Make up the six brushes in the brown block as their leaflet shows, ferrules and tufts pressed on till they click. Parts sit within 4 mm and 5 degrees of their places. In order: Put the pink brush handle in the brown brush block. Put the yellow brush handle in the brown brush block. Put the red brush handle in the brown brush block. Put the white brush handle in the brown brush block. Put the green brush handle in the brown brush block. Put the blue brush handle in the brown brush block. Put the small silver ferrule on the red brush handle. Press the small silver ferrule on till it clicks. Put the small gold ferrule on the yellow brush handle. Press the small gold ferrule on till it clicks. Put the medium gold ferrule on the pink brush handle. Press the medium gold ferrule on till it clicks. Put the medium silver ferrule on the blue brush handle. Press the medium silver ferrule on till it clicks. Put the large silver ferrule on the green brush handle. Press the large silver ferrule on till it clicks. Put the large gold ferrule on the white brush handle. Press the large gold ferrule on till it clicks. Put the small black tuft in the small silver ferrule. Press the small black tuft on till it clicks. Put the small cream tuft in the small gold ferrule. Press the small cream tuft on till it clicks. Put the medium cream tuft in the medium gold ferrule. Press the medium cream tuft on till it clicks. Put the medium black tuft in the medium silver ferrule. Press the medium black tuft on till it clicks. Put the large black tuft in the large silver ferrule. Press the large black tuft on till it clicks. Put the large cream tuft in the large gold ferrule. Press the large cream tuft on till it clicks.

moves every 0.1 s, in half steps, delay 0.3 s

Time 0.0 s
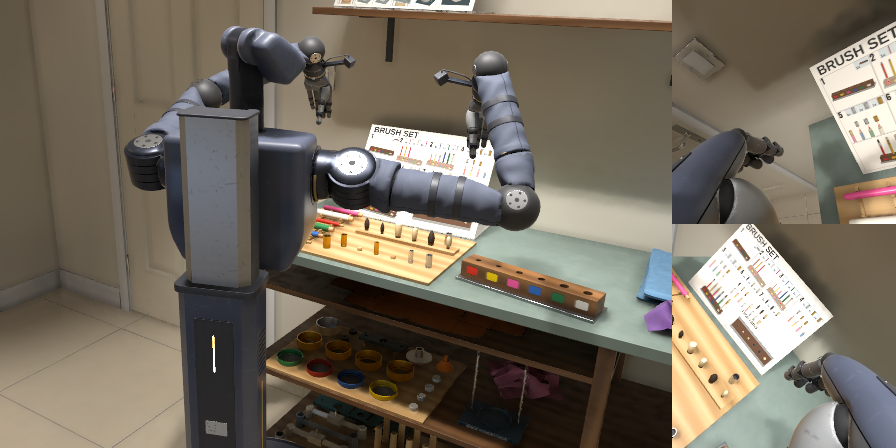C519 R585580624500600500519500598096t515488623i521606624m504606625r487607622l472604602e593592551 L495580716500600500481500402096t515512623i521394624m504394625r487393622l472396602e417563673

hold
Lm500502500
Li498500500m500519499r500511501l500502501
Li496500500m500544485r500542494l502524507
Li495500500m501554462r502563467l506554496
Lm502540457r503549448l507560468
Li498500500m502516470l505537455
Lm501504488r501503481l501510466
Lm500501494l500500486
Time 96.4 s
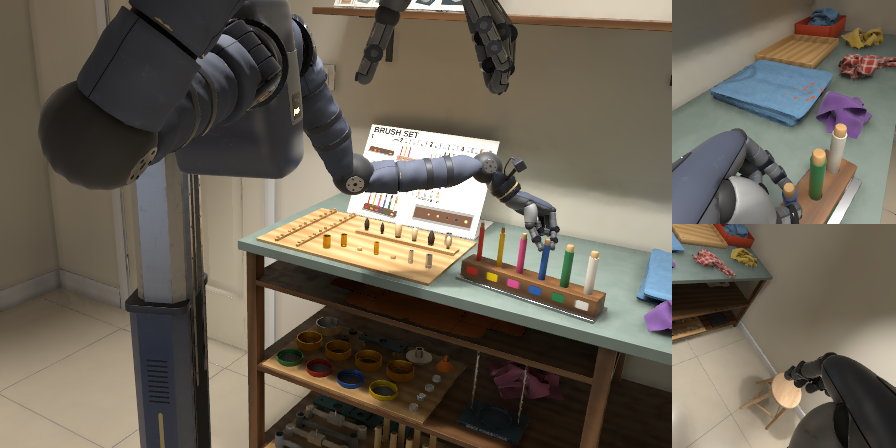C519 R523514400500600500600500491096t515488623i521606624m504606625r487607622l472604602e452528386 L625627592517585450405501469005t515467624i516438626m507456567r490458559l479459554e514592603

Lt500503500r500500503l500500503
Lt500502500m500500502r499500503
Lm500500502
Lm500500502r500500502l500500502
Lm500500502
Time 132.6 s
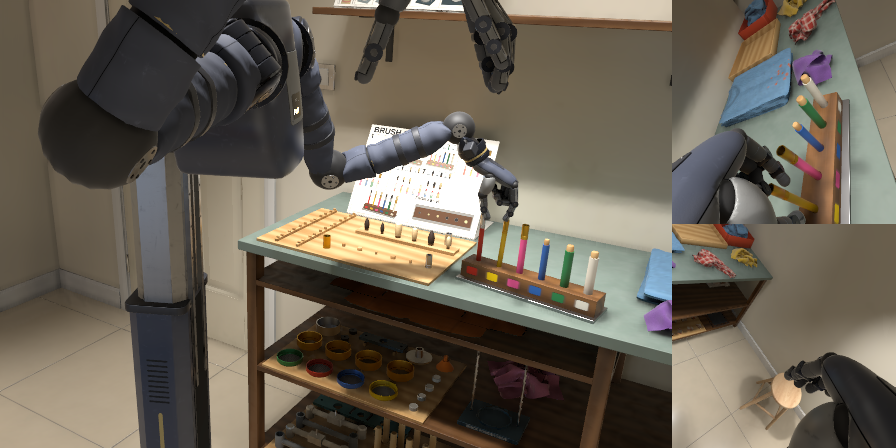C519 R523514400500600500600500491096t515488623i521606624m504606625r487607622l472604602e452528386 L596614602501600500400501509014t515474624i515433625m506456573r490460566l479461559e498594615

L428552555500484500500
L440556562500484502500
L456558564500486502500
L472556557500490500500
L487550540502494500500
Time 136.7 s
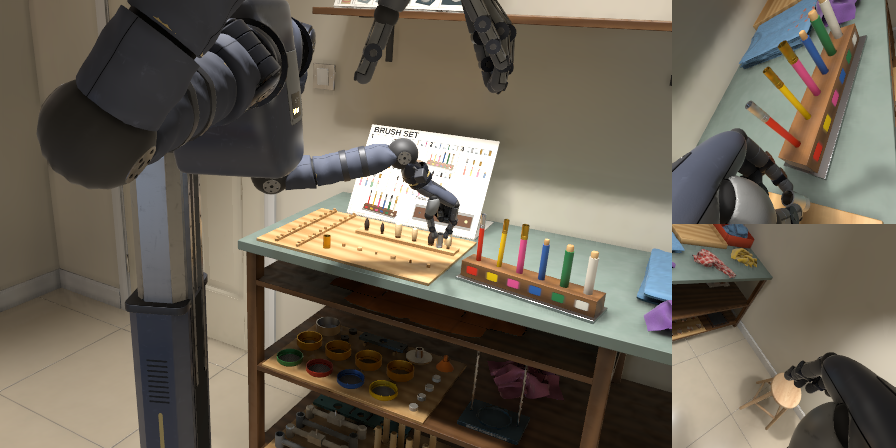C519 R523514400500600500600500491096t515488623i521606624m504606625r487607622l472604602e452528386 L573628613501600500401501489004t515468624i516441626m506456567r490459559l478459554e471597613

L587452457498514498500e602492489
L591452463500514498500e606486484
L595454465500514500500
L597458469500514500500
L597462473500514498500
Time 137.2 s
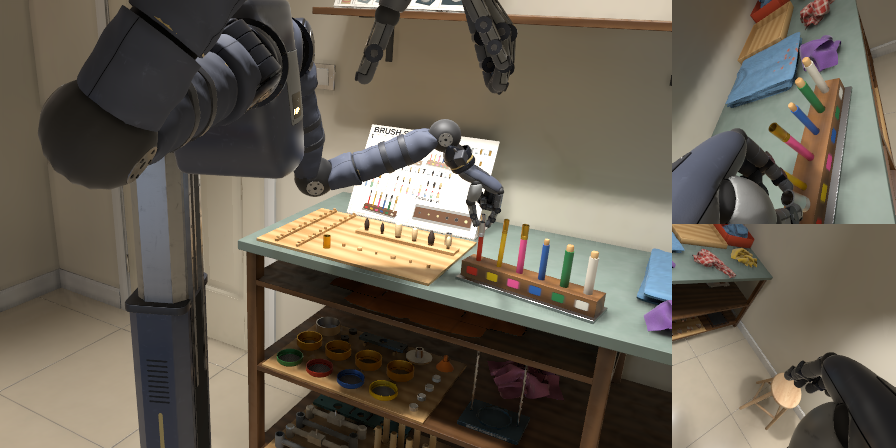C519 R523514400500600500600500491096t515488623i521606624m504606625r487607622l472604602e452528386 L593616601500600500400500500004t515468624i516441626m506456567r490459559l478459554e492597612

L593474475500512498500
L583486475500508498500
L559508480500506498500
L536524487
L514522494
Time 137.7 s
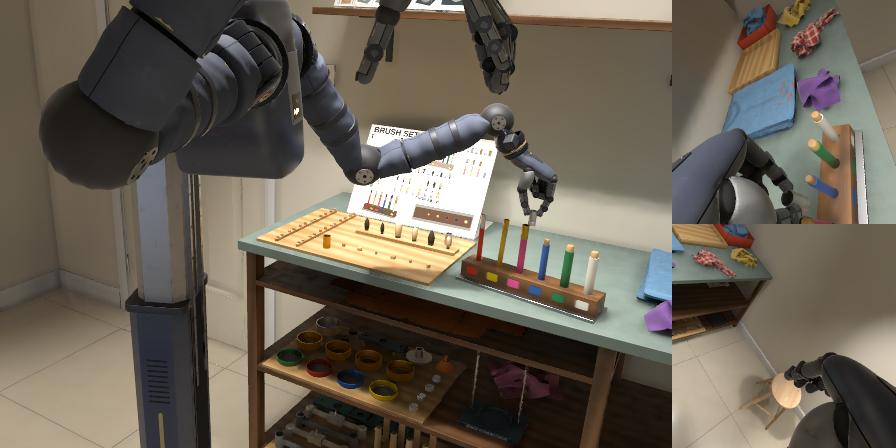C519 R523514400500600500600500491096t515488623i521606624m504606625r487607622l472604602e452528386 L621607592500600500401500512004t515468624i516441626m506456567r490459559l478459554e524586605

hold
hold
hold
L500514502
L500526502500500498500
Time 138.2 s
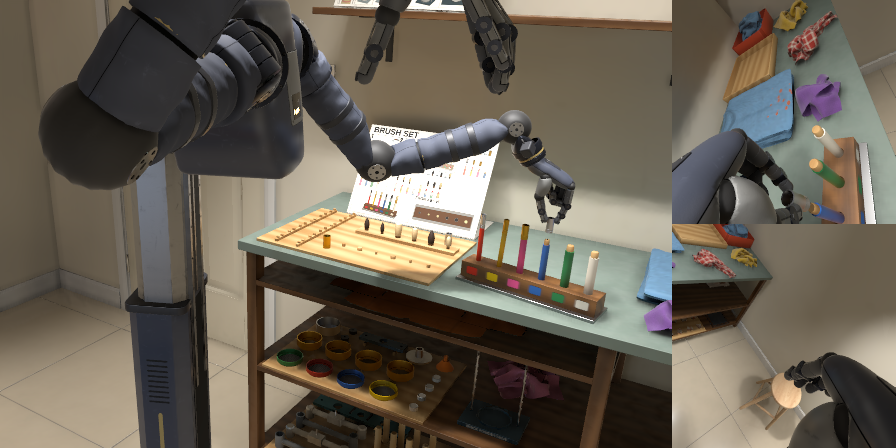C519 R523514400500600500600500491096t515488623i521606624m504606625r487607622l472604602e452528386 L626610590500600500401500514004t515468624i516441626m506456567r490459559l478459554e527584603

L498524502
L498514500
L500512500
L500514500
L500514500
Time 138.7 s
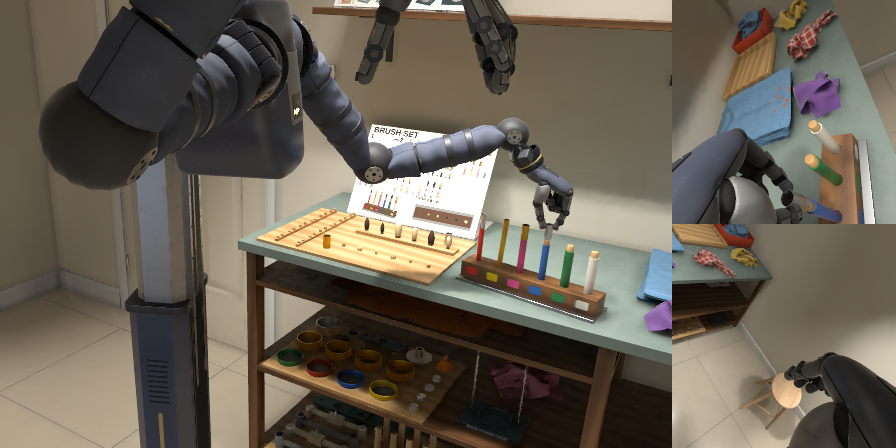C519 R523514400500600500600500491096t515488623i521606624m504606625r487607622l472604602e452528386 L626614591501600500401501514004t515468624i516441626m506456567r490459559l478459554e525586603

L500514498
L500510500
L500504500
hold
hold
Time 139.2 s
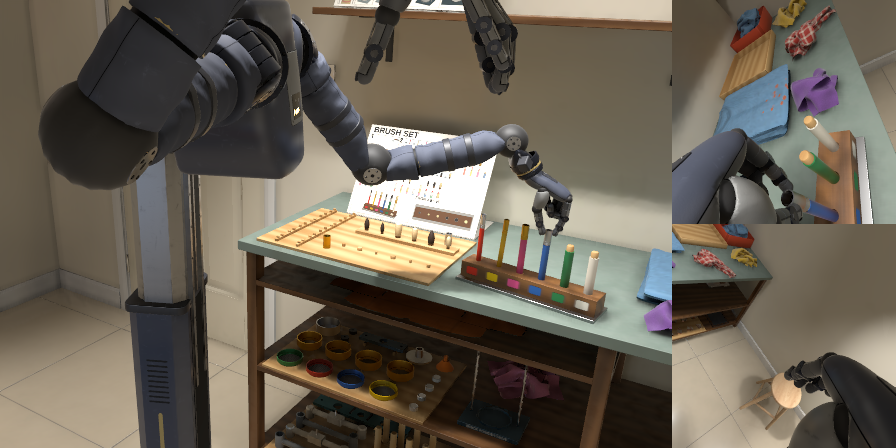C519 R523514400500600500600500491096t515488623i521606624m504606625r487607622l472604602e452528386 L626618591502600500401502514004t515468624i516441626m506456567r490459559l478459554e524586603

Lt500495499i501506499r500499500
L500502500t500498500i500502500
L498504498t500501500i500499500r500501500
L496506498500500498500t500502500i500498500r500501500
L494508498t500503499i499497499
L494508496498500496500t500504500i499496500
L492508494498500496500t500511500i499487499m500500502r500500502l500501502
L490510494498500496500i500487499m500499504r500500504l501502503
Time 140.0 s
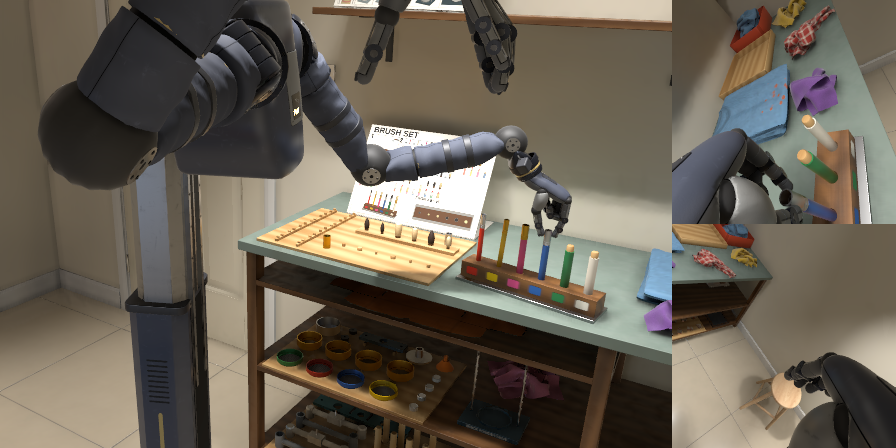C519 R523514400500600500600500491096t515488623i521606624m504606625r487607622l472604602e452528386 L626618590502600500401502514006t515469625i516440626m506456566r490460559l478459554e524587602

L488512494500500494500i500491500r500500504l501502503
L488514494500500494500i500497500m500501505r500500504l501501502
L494514496m500501504l500500502
L498512500
L498516500r500500501
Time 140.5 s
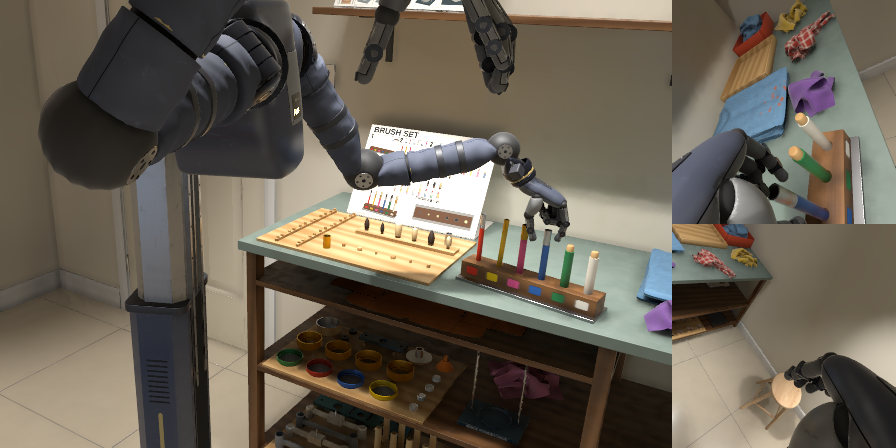C519 R523514400500600500600500491096t515488623i521606624m504606625r487607622l472604602e452528386 L623621589506600499401506514024t515480624i515426625m506455570r490460563l479461557e519590602

L498520500l500499501
L496530502m500500502
L496538502
L496540502m499500504
Lm499499504
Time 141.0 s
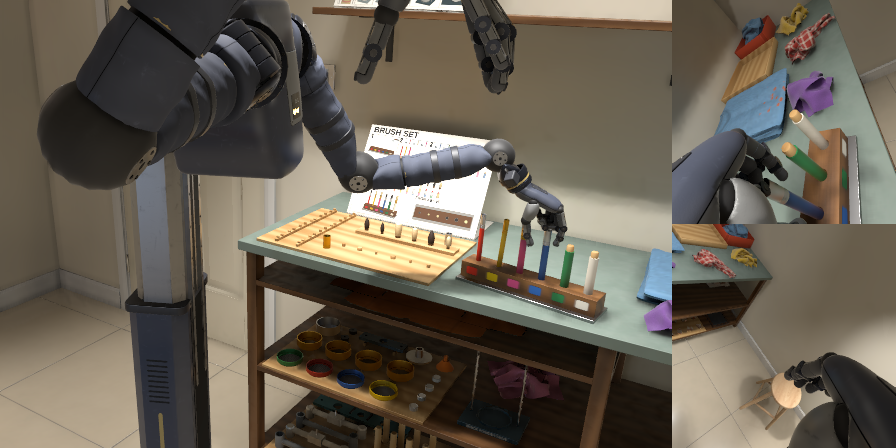C519 R523514400500600500600500491096t515488623i521606624m504606625r487607622l472604602e452528386 L623623588509600499401509514025t515481624i515426625m507456572r490460566l479461559e517591602

Lm499499505
hold
Lm500500507
L494536502
L496524502m500501507
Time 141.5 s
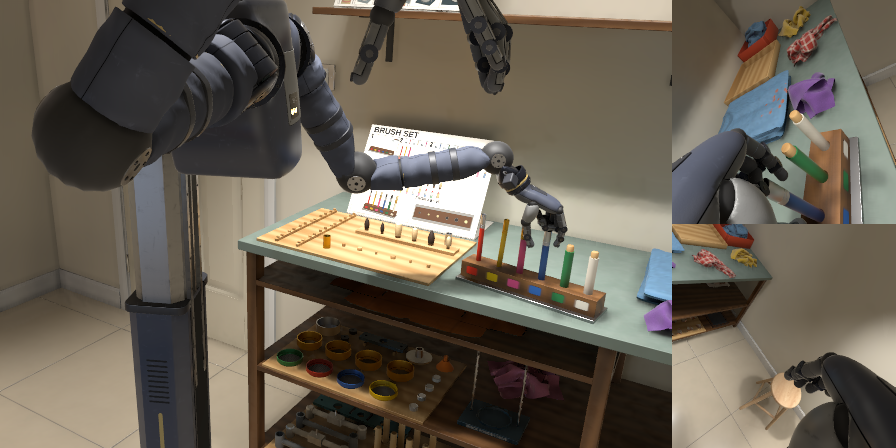C519 R522514400500600500600500491096t515488623i521606624m504606625r487607622l472604602e452528386 L623624588511599499402511514025t515481624i515425625m506456571r490460566l479461559e517591602

L496510502m500500506
L500500504m500500506
L502490502
L502478502500500510500
L504466504501500516500m500500502
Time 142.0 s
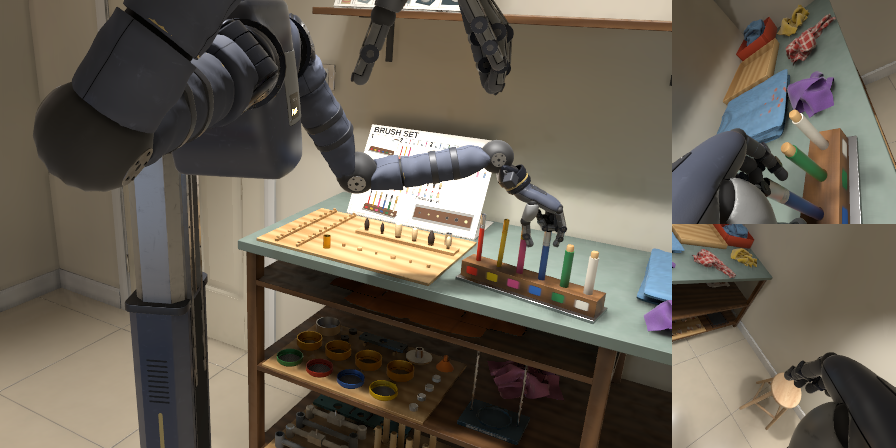C519 R522515400500600500600500491096t515488623i521606624m504606625r487607622l472604602e452528386 L622623588509600499401509514025t515481624i515425625m506457574r490460566l479461559e517591602

L508450504500500512500m500500497
L504440508t500496500i500504500
L491444530t501496500i501503500m500500496
L474456557500498500500t501494499i501505499m500501497r500500498l500500498
L461486579500496500500t500499500i500501500m500500499r499500500l500501500
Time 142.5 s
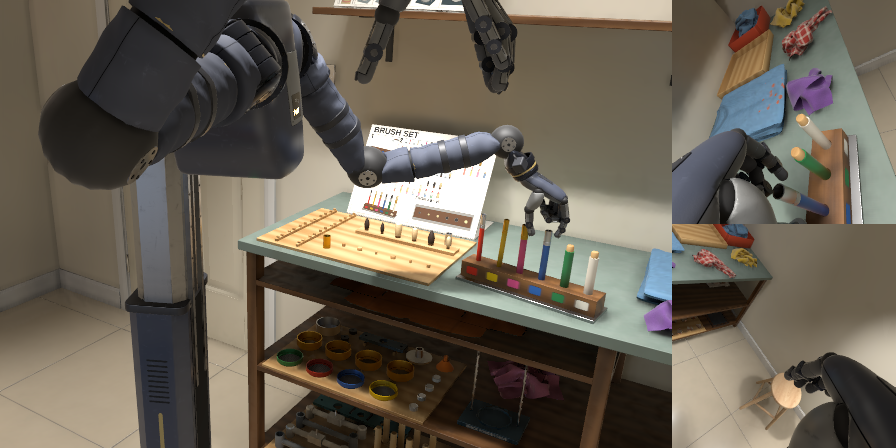C519 R523514400500600500600500491096t515488623i521606624m504606625r487607622l472604602e452528386 L623616589500600500401501514025t515481624i515425625m506457578r490460566l479461559e523587603

L455512592500492500500t500496499i500505499m500499498r500500499l500500499
L453530594500490502500t500501500i500499500m500499501r500500501l500500501
L453536594500490500500t500496500i500504500m500500499r500500499l501499499
L455538592500490500500t500500501i500499500m500500501r500500501l501500501e445510530
L455540590500488500500t500496500i500503500m500500498r500500499l500500499
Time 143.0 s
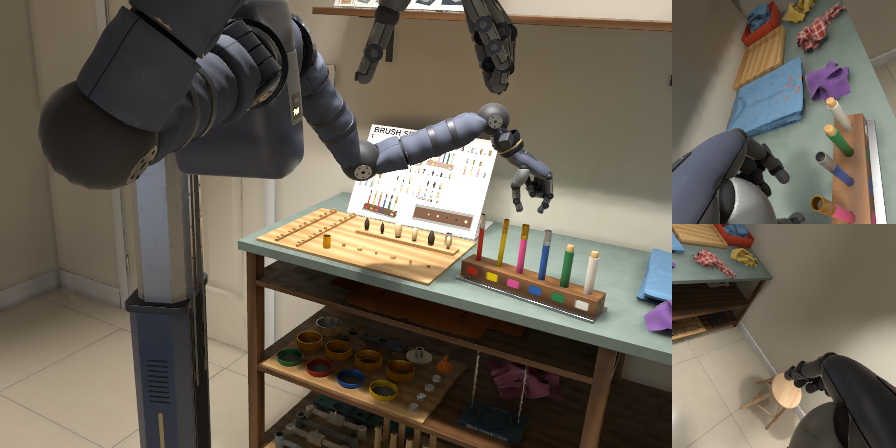C519 R523514400500600500600500491096t515488623i521606624m504606625r487607622l472604602e452528386 L615610608500600500400500509016t515475624i516431625m506457573r490460565l478461558e514587615

L455544590500488500500t500503500i499498500m500500501r500500501l500500501
L455544592500488500500i499498501l500500501
L455544592500488502500m500500502
L455546588500488500500
L457548588502488500500
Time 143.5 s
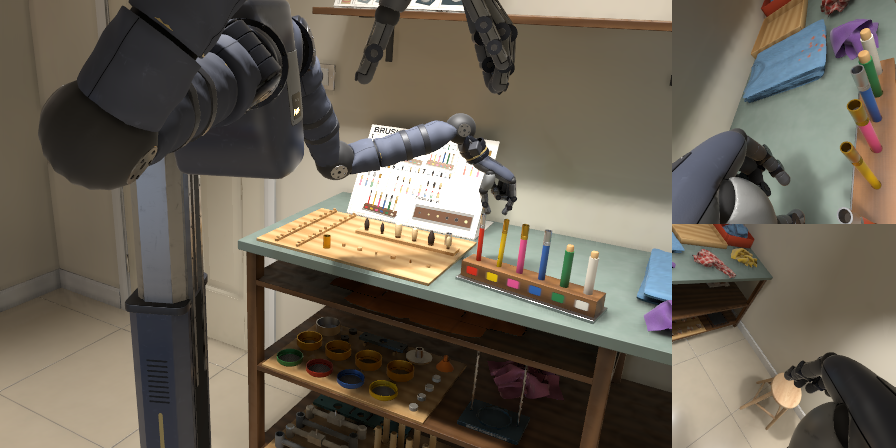C519 R523514400500600500600500491096t515488623i521606624m504606625r487607622l472604602e452528386 L603619630501600500400501500014t515473624i516432625m506457572r490460565l479461558e502589621

L457548586502490500500
L461546579500490500500
L464546571500492500500
L474542553
L481536535502496500500
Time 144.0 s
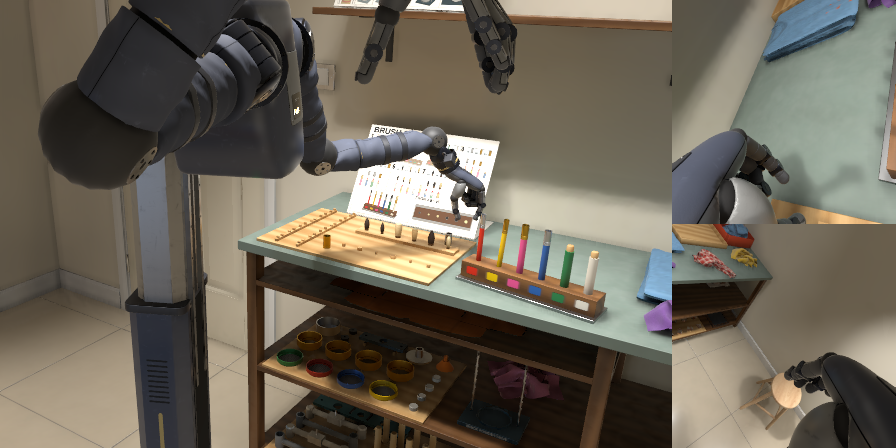C519 R523514400500600500600500491096t515488623i521606624m504606625r487607622l472604602e452528386 L591632654500600500401500489019t515477624i515429626m506457574r490460566l479461559e493588627

L491520516
L498508504
hold
hold
L500512500i500502499
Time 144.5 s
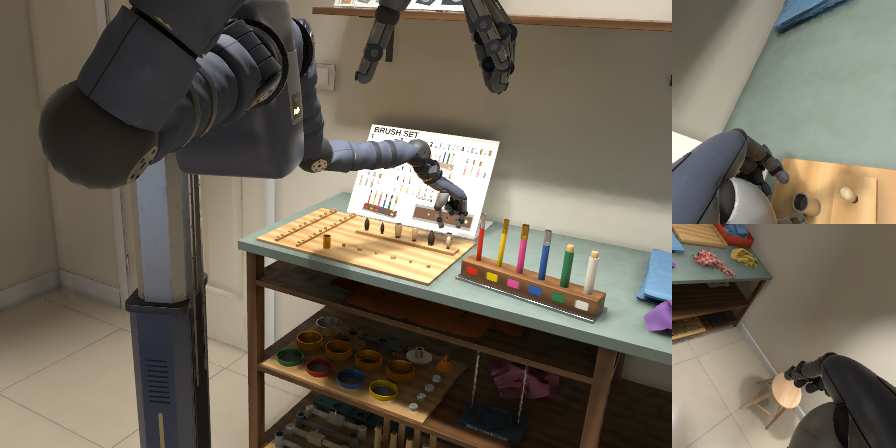C519 R523514400500600500600500491096t515488623i521606624m504606625r487607622l472604602e452528386 L585642667500600500401500485019t515477624i515429626m506457574r490460566l479461559e491587629

L500524500t500495500i500506499m500500499r500500499l500500499
L500528498t500498500i500502500m500499500r500500501l501500500
L500524498t500497500i500503500r500500499
L498518498t500501500i500499500m500500501r500500501l500500501
L500510500
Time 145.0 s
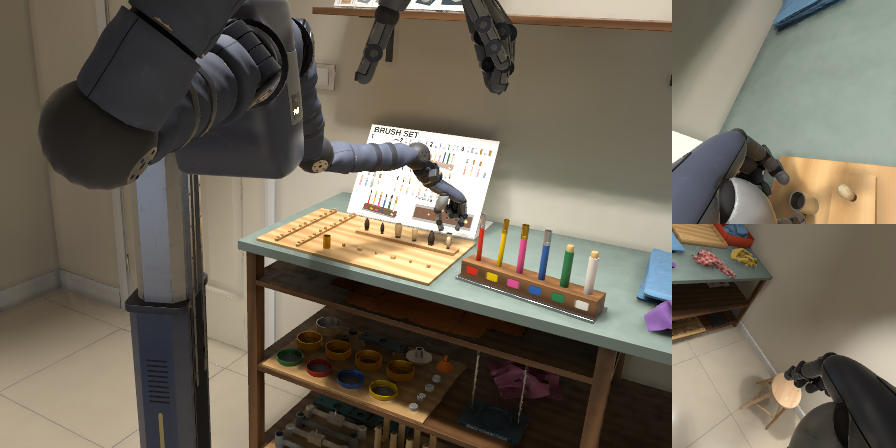C519 R523514400500600500600500491096t515488623i521606624m504606625r487607622l472604602e452528386 L585645667500600500401500485017t515476624i515431625m506457574r490460566l479461559e491587628

Lt500501500
hold
Lt500497500i500503500
Lt500496500
Lt500496500i500504500
